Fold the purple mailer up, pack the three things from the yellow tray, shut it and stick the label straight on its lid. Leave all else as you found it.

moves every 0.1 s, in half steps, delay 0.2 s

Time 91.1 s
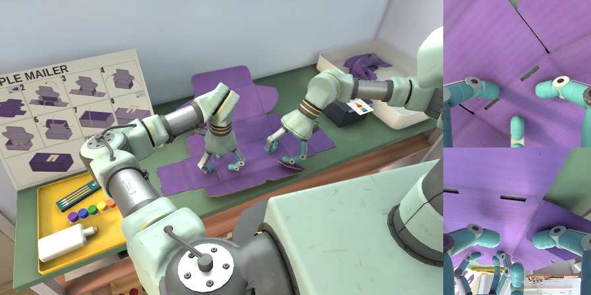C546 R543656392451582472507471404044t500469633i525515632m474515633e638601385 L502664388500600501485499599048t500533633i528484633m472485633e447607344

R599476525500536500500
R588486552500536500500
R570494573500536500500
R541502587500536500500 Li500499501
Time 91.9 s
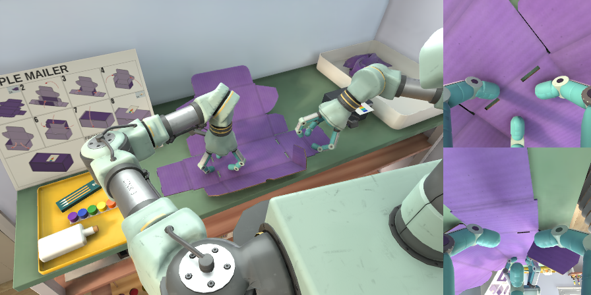C546 R566653407443582492471471409045t500469633i527516633m474515633e659598374 L502664388500600501485499599047t500532633i528485632m472485632e447608344

R463510578502526499500
R474508553500518500500
R486502528
R494500510
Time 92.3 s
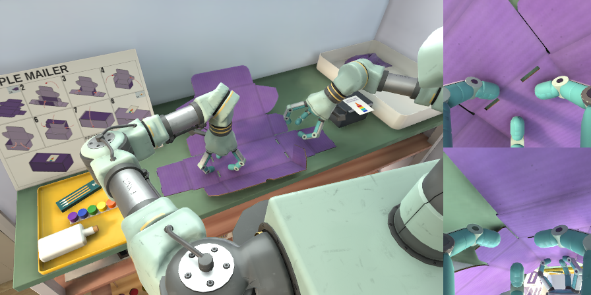C546 R560656424443582502455471416045t500469633i527516633m474515633e648601380 L502664388500600500485500599047t500532633i528484632m472485632e447608344

hold
hold
hold
hold
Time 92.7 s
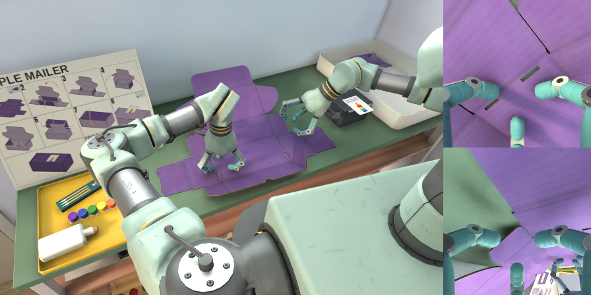C546 R558656427443582504452471417045t500469633i527516633m474515633e647601381 L502664388500600501485499599047t500532633i528484632m472485632e447608344

hold
R498496497
hold
R496496497
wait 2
L500494496t500501501
L502484499500498500500t500502503i502499503m498498503
L503476505500488500500t500507510i506496511m494496511
L508470514500476500500t500511512i507496511m493496511
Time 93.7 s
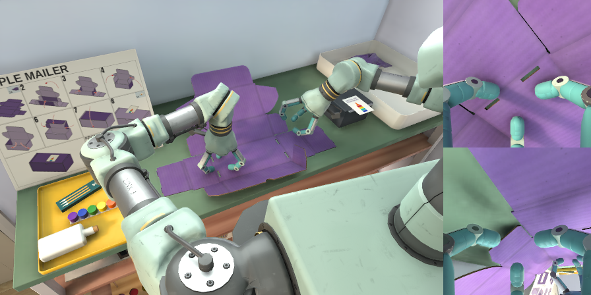C546 R558656427443582504452471417045t500469633i527516633m474515633e647601381 L502664388500600500485500599048t500532633i527484633m472484633e447607344

L510474517500468500500t500509509i507496509m493496509
L510482517500466500500i505497505m495497505
L506494510500476500500
L503504505500486500500m499500501
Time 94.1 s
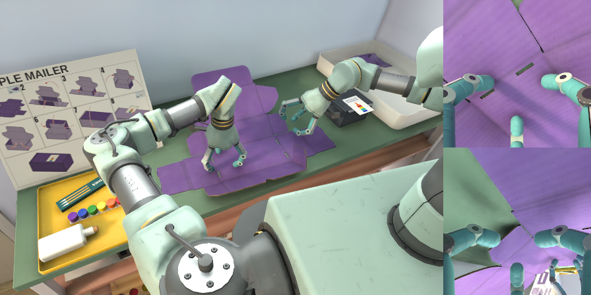C546 R558656427443582504452471417045t500469633i527516633m474515633e647601381 L503660391500600500471500596070t500543647i537479646m463478646e449606346

L500516500
L499524498
L498528497
L498534497t500496495i496502496m504503495e506530494
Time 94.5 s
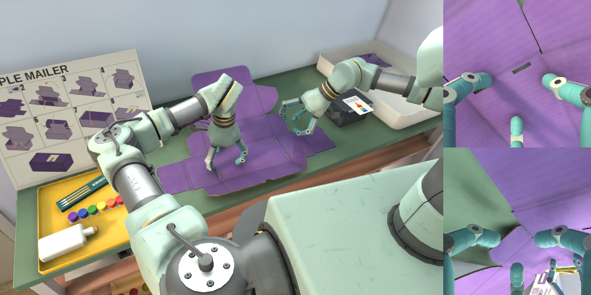C546 R558656427443582504452471417045t500469633i527516633m474515633e647601381 L504661392500600500465500593072t500544646i539478646m462478646e450606347

L498534497t500495494i494503494m505503494
Lt500494494
Lt500496499i493503499m504502499
Lm503502501
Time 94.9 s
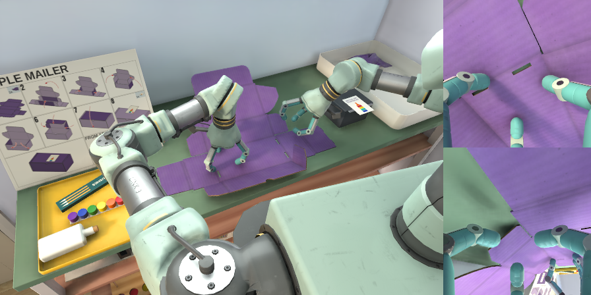C546 R558656427443582504452471417045t500469633i527516633m474515633e647601381 L504662392500600500465500594069t500542641i539478640m465479640e450608346

hold
R499498498
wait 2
R494508506
R490518510502500499500
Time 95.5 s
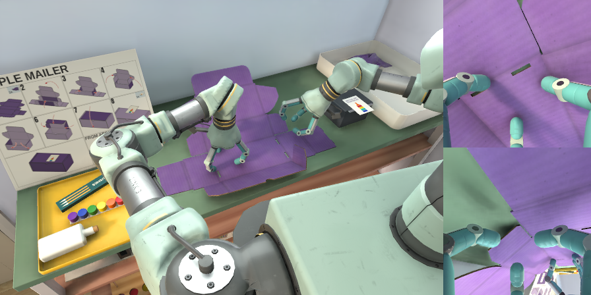C546 R558656427443582504452471417045t500469633i527516633m474515633e647601381 L504662392500600501464499593068t500541641i539478640m465479640e450608346

R485526515
R485526515
R488520511500502500500
R489514504
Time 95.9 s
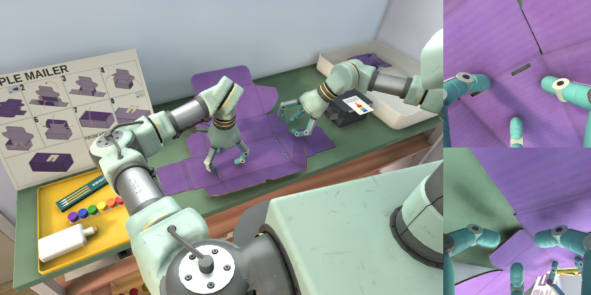C546 R557659428443582504452472417045t500469633i527516633m474515633e645602382 L504662392500600501464499593068t500541641i539478640m465479640e450608346

R484506495
R474500489e484496509
R463494482
R458488478i501500500
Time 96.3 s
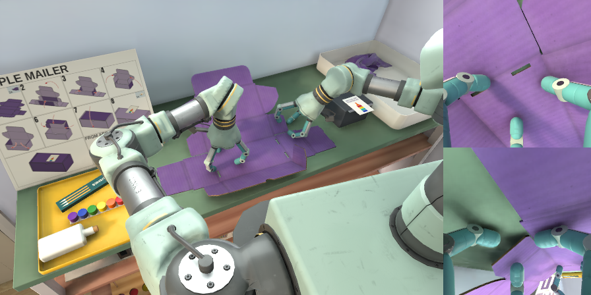C546 R555662429443582505452471417045t500469633i526516632m474515633e642604383 L504662392500600501464499593068t500541641i539478640m465479640e450608346

R467474470
R479462466
R484456459
R479460454
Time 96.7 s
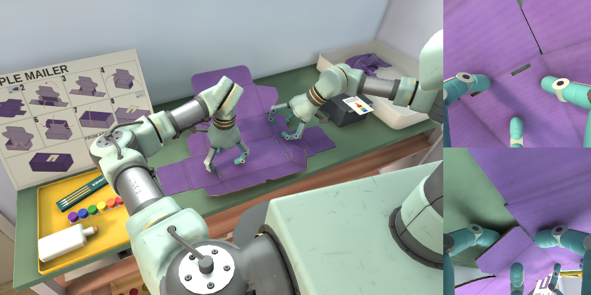C546 R549660425443582505452472417045t500469633i527516632m474515633e641602384 L504662392500600501465499593068t500541641i539478640m465479640e450608346

R468468451t500502499
R459478454
R450490459
R445502467t500502499
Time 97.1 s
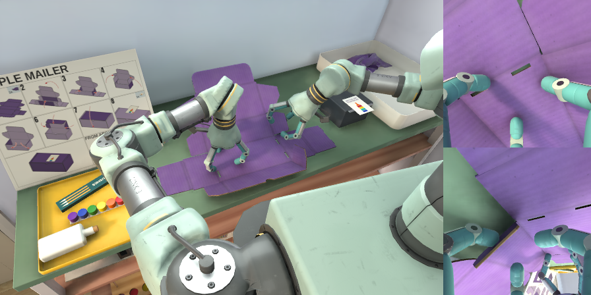C546 R547654419443582505451472417046t500468633i527515632m474515633e642600384 L504662392500600501464499593068t500541641i539478640m465479640e450608346

R443514479t500503499
R445524492
R453526501
R464526506
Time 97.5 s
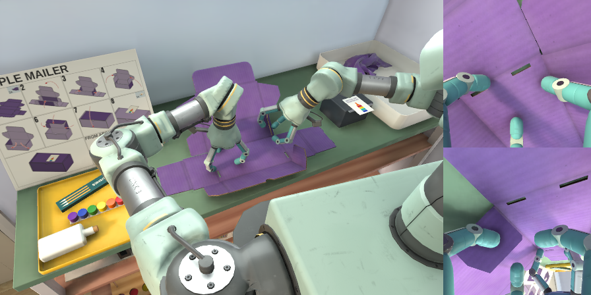C546 R537654413443582505452472417045t500470632i527516632m474515633e635601386 L504662392500600501464499593068t500541641i539478640m465479640e450608346

R480516504
R490508503t500500501
Rt500499501
R500498500
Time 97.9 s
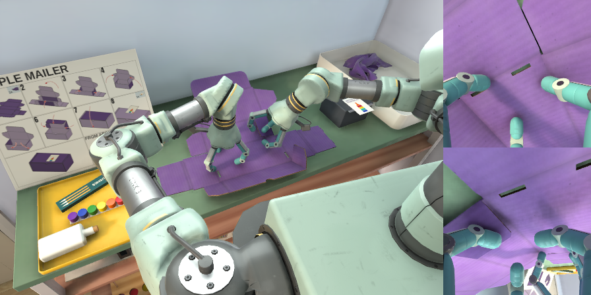C546 R532658414443582505452472417044t500471632i527516632m474515633e631603387 L504662392500600501465499593068t500541641i539478640m465479640e450608346

R512490498
R530478497t500499500
R556466499
R576462506
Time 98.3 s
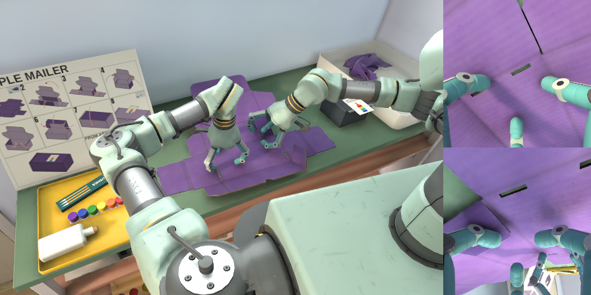C546 R532658414443582505452472417044t500471632i527516632m474515633e631603387 L504662392500600501465499593068t500541641i539478640m465479640e450608346

R588466515t500499500
R593474524
R596480529
R595486532
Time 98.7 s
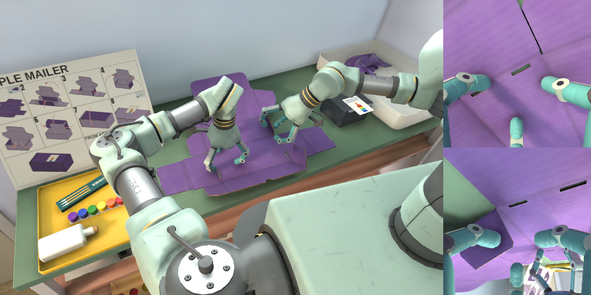C546 R543652415443582505452472417045t500470632i527516632m474515633e641600384 L504662392500600501465499594068t500541641i539478640m465479640e450608346

R582492521495510491500
R567498509490522483500e524472489
R552502499484530475500e505464502
R548504496482532471500e498464505
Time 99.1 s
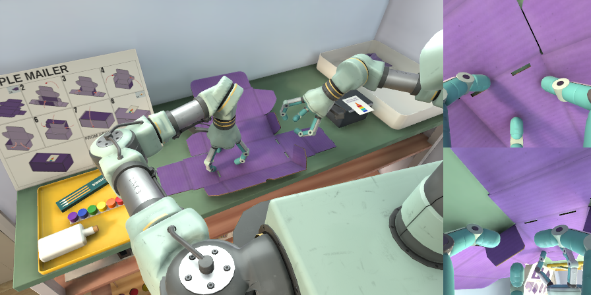C546 R560650420445583505449472419045t500469632i527515632m474515633e652596379 L504662392500600501464499593068t500541641i539478641m465479640e450608346

R550506495482532471500
R550504495482534471500
R550504495482534471500
R550506495482534471500
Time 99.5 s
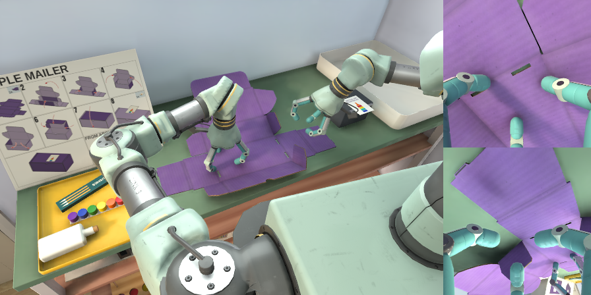C546 R568651419457590506433473431045t500469632i527515632m474515633e653592379 L504662392500600501465499593068t500541641i539478641m465479640e450608347

R552506494482532471500
R552506494482532471500
R548510496483532473500
R542516497484528475500
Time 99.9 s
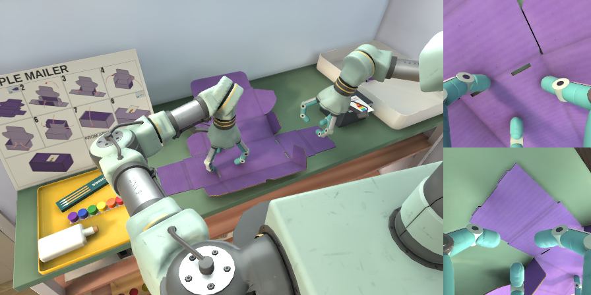C546 R578652418475597502416480450045t500469632i527515632m474515633e652587380 L504662392500600501464499593068t500541641i539478641m465479640e450608347

R529532498490520483500
R518546499494510490500
R508544498
R502530499
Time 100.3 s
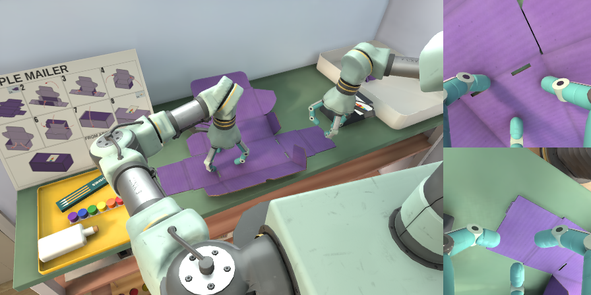C546 R586656418488599497407487465045t500469632i527515632m474515633e650587381 L504662392500600501465499593068t500541641i539478641m465479640e450608347

R499514498
hold
hold
hold
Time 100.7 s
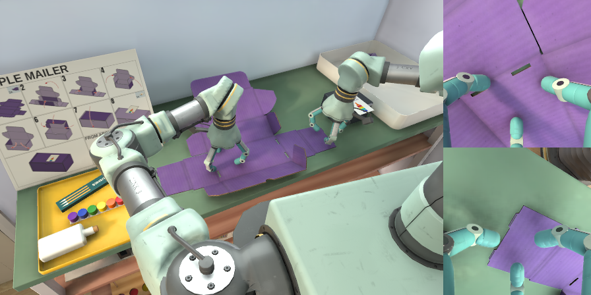C546 R586661418489599496407488466045t500469632i527515632m474515633e650589381 L504662392500600501464499593068t500541641i539478641m465479640e450608347

hold
hold
R498498501
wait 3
R498504501
R497510499
R497516499
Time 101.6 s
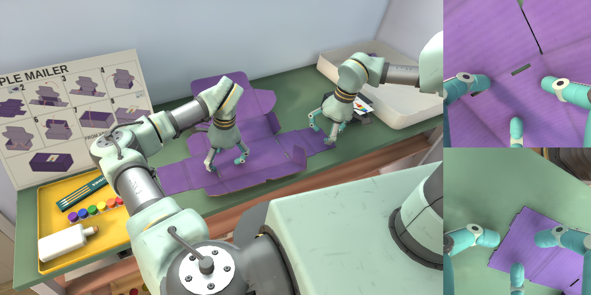C546 R586661418489599496407488465045t500469632i527515632m474515633e650589381 L504662392500600501464499593068t500541641i539478641m465479640e450608347

R495516498
R491510496
R485504494
R483500494
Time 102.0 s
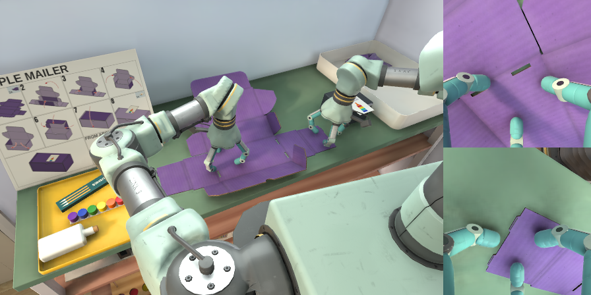C546 R586664418489599496407488465045t500469632i527515632m474515633e649591381 L504662392500600501464499593068t500541641i539478641m465479640e450608347

R483498494498500501500
R485492494498500505500
R491484496498500508500
R493478495498500513500t500502500
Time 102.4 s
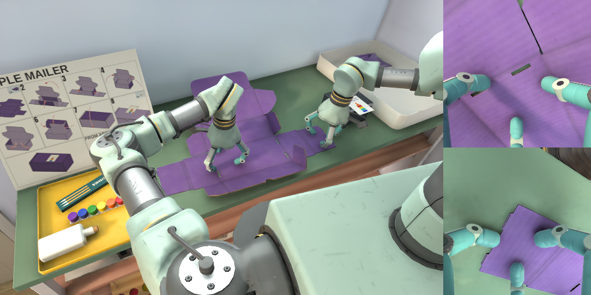C546 R584664417488599496407488466046t500468633i527515632m474515633e648591382 L504662392500600501464499593068t500541641i539478641m465479640e450608347

R494474497496500518500t500504499
R494472497494500522500t500505499
R492470498492498527500
R490468494491498533500t500507498
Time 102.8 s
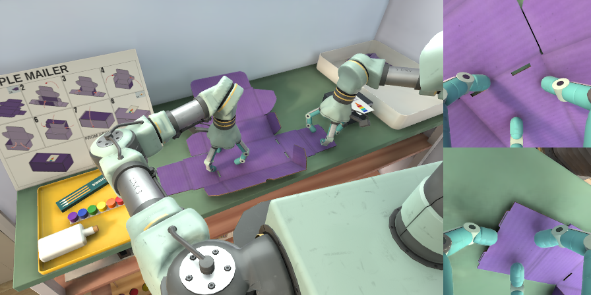C546 R583661417480598494408479466048t500466634i527515632m474515633e651591380 L504662392499600501464499593068t500541641i539478641m465479640e450608346

R487466493489498538500t500508497
R487464493488498541500t500509497
R484464493488498544500t500510496
R481466490488498545500t500510497
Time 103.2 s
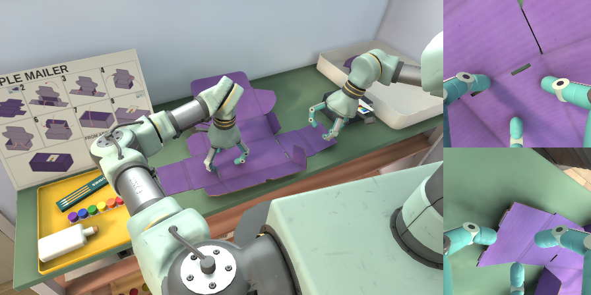C546 R583655417462592489414460467048t500465634i527515632m474515633e657593376 L504662392499600501464499593068t500541641i539478641m466479640e450608346

R476470490488498545500t500510497
R470470487488496545500
R466470484488496544500t500503502
R458468482t500499504
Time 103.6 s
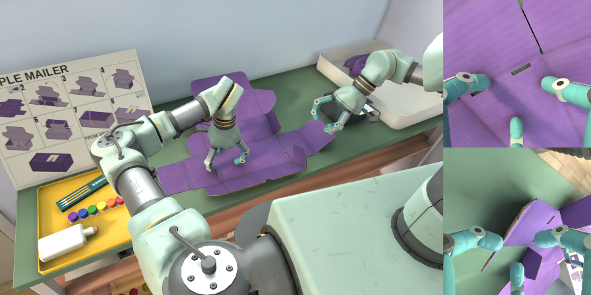C546 R580649416441579483427439469041t500476627i527515632m474515633e661597373 L504662392499600501464499593068t500541641i539478641m466479640e450608346

R450470480t500496506
R447476479499500503500t500494506 L497524495
R455482481503500496500t500493506
R482480492503502494500t500492505
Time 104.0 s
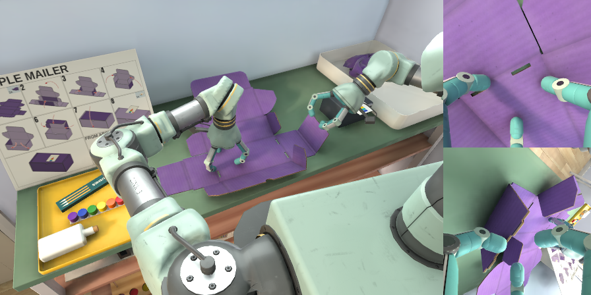C546 R574644413432570480436429471040t500477629i527515632m474515633e661599373 L504662392500600501465499594068t500541641i539478641m465479640e450608346

R511476503502502492500t500491504
R544484517503502489500t500492503
R566500525505500484500
R573530528504500482500t500499500
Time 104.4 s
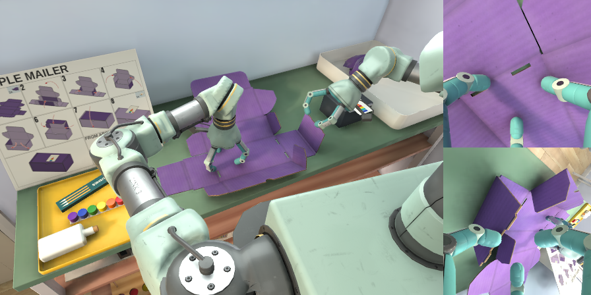C546 R573640413435574482432433470046t500468635i527515632m474515633e660596374 L504662392500600501465499594068t500541641i539478641m465479641e450608347

R567550527503500480500t500502498
R553558521499502482500t500503498
R538554515500502484500
R521534509t500501499
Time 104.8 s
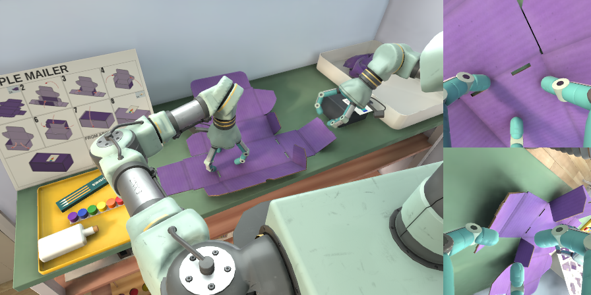C546 R584646417442580483426440469046t500468634i527515632m474515633e662595373 L504662392500600501465499594068t500541641i539478641m465479641e450608347

hold
hold
hold
R496508497501500497500
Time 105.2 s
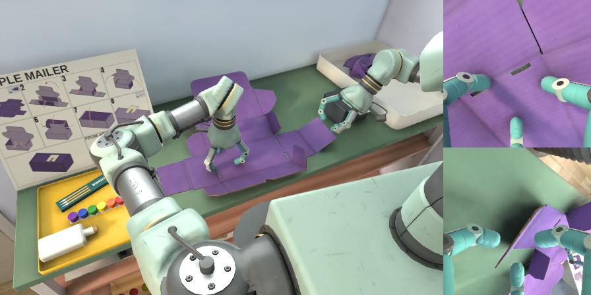C546 R588652419446583483423444470045t500469633i527515632m474515633e661596373 L504662392500600501465499594068t500541641i539478641m465479641e450608346

R491518496e490500508
R484530493500500496500
R476532490501500497500
R467524486501500502500
R461512483498500508500
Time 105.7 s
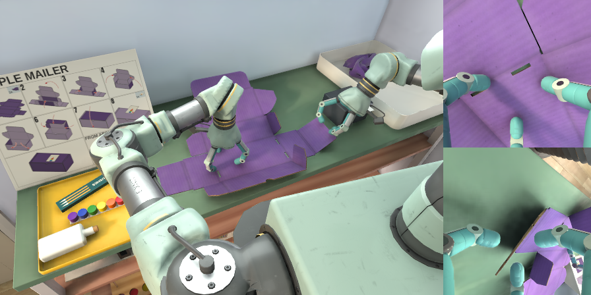C546 R586655418448584483422445469045t500469633i527515632m474515633e660596373 L504662392500600501465499594068t500541641i539478641m465479641e450608346

R456500483495500512500
R455496484494500515500
R460496486494500515500
R468496488496500514500
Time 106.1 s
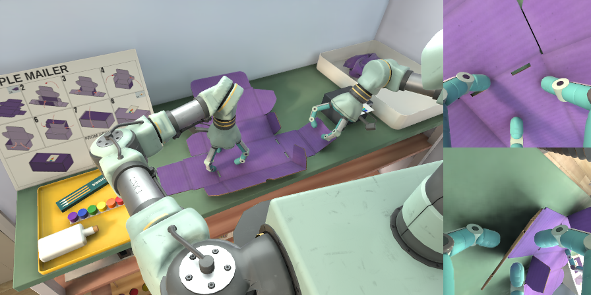C546 R579657415443581482425441470045t500469633i527515632m474515633e659599374 L504662392500600501465499594068t500541641i539478641m465479641e450608346

R476486490498500513500
R483476491500498512500
R487468493501498513500
R491464496501500513500
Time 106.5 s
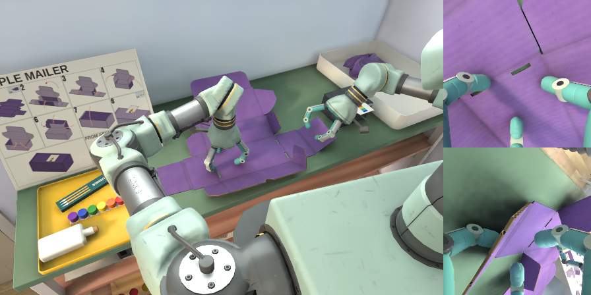C546 R575655413438576480430435471045t500469633i527515632m474515633e659601374 L504662392500600501465499594068t500541641i539478641m465479641e450608346

R491464496501500513500
R491462496502500512500
R483454491504498511500t500501500
R475448489509500509500
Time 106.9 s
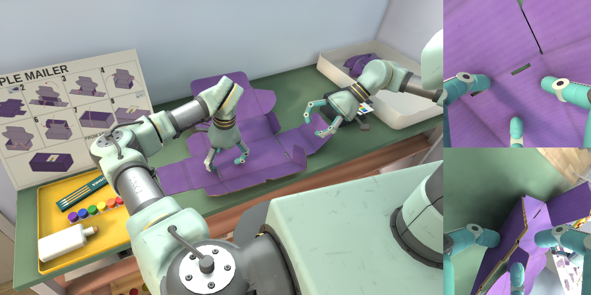C546 R573650413432571481435430471046t500469633i527515632m474515633e660601373 L504662392500600501465499594068t500541641i539478641m465479641e450608346

R466442484510500506500
R461442483512500505500
R454444480511500503500
R450450480511500503500
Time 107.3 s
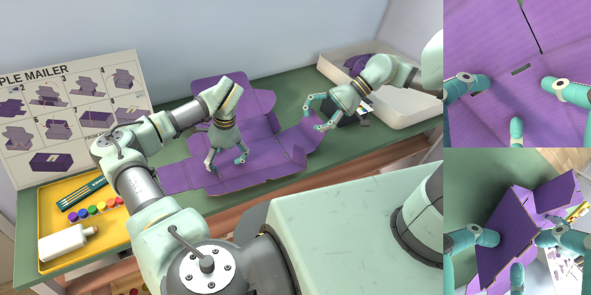C546 R570642411429569484438429467046t500469633i527515632m474515633e661599372 L504662392500600501465499594068t500541641i539478641m465479641e450608346

R444456478509500504500
R442462477506500503500t500502499
R439468477504500503500
R438474475
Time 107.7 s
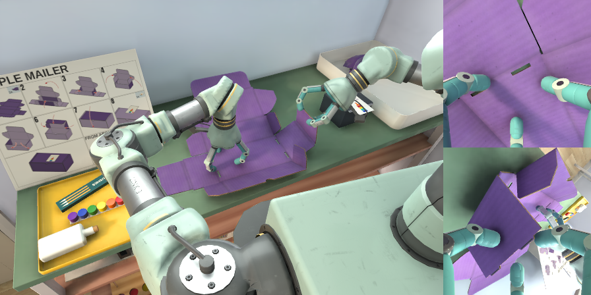C546 R560633408428568488440429463045t500469633i527515632m474515633e660596374 L504662392500600501465499594068t500541641i539478641m465479641e450608346

R444480478
R456486483
R489492497
R524496510t500499500
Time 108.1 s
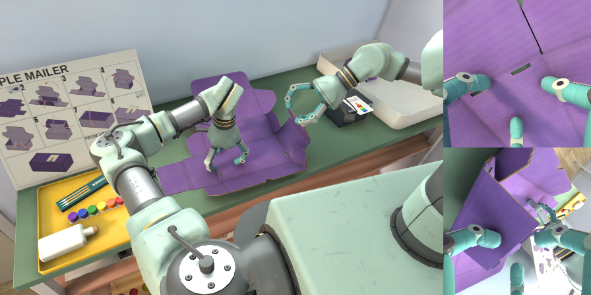C546 R551630404427568489440430462044t500471632i527515632m474515633e655596377 L504662392500600501465499594068t500541641i539478641m465479641e450608346

R561500523
R585504530497500499500t500499501
R596498536496500497500
R596490536495500498500
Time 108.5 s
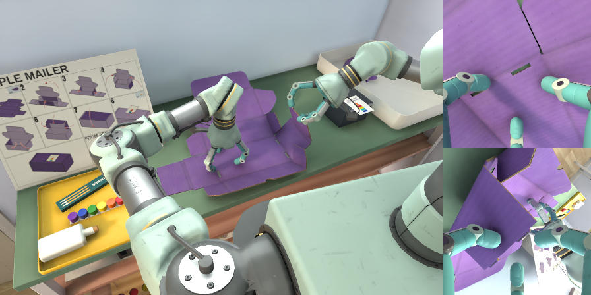C546 R558630407427568489440429462045t500470632i527515632m474515633e659595374 L504662392500600501465499594068t500541641i539478641m465479641e450608346

R581478531495500498500
R564476524
R537480514
hold
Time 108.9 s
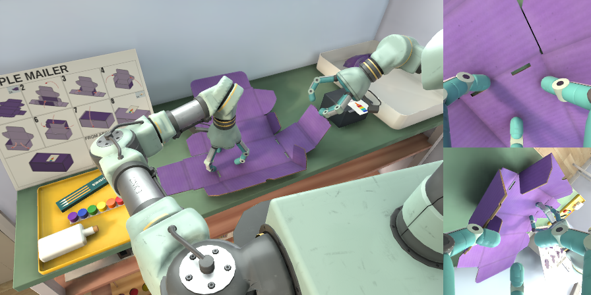C546 R572628412428568487439429464045t500469633i527515632m474515633e664594371 L504662392500600501465499594068t500541641i539478641m465479641e450608346

hold
hold
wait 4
R497500499
hold
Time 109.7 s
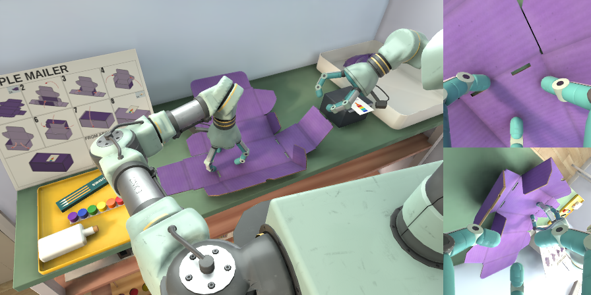C546 R575626413428568486439429465045t500469633i527515632m474515633e665592370 L504662392500600501465499594068t500541641i539478641m465479641e450608346

hold
R492498498503492496500t500496505i508505510m492505510
R485496494508484493500t500486513i511507513m488507513
R475494491514472488500t500475512i518511511m481511511
R468496488517466486500i516509505m483510505
R461496487521460484500
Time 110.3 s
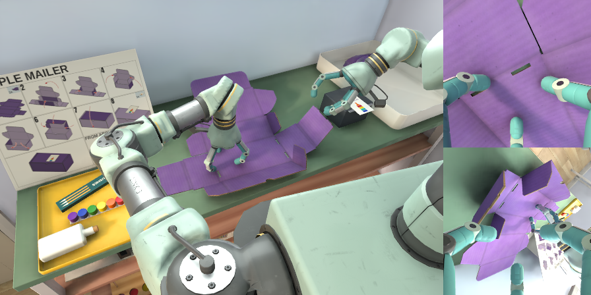C546 R574626413431571484440432458074t500455645i539523645m461523645e663592372 L504662392500600501465499594068t500541641i539478641m465479641e450608346

R460498486521458484500
R458498487521458484500t500498500m498501500
R457498485521458484500t500498500
R457498485521458484500
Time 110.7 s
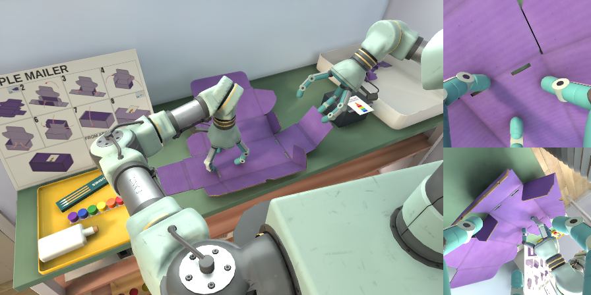C546 R569626411441578478446442440098t500444646i549529646m450529646e657589377 L504662392500600501465499594068t500541641i539478641m465479641e450608346

R456498483522458486500
R455498484522458486500
R455500484524458485500
R455502484523458483500
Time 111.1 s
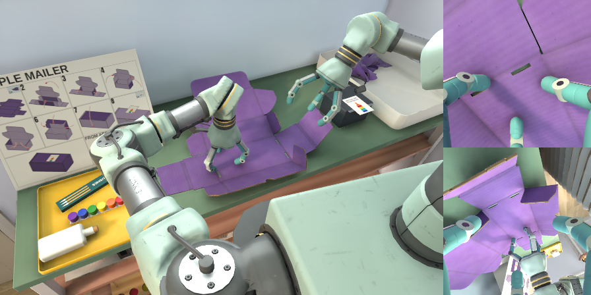C546 R562627408454585475458455421100t500442646i550529646m450529646e648585382 L504662392500600501465499594068t500541641i539478641m465479640e450608346

R454502482523460483500
R454502482521460484500
R454502482521460484500
R454504482521458484500
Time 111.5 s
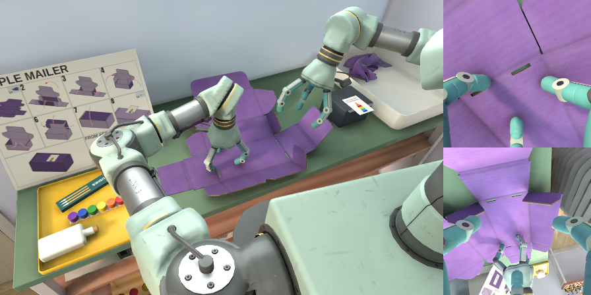C546 R554627405469593478477470407100t500442646i550529646m450529646e635578388 L504662392500600501465499594068t500541641i539478641m465479641e450608346

R453504481521458484500
R454504482522458486500
R455504481522458486500
R458506482522458486500
